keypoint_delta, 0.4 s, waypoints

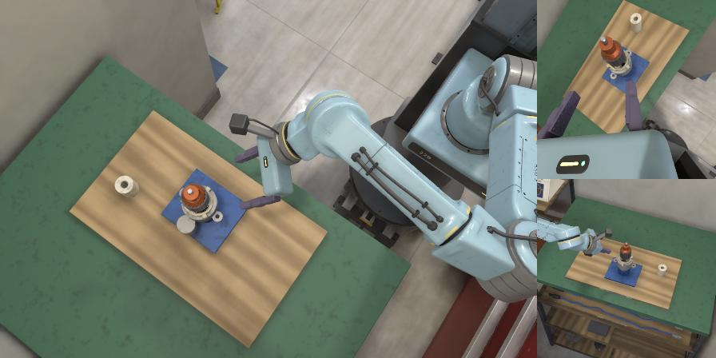R -43 722 208, -74 67 -10, -13 1 99, 72. Base. Camera 975, 0 97 24, 100 0 0

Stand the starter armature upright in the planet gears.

done
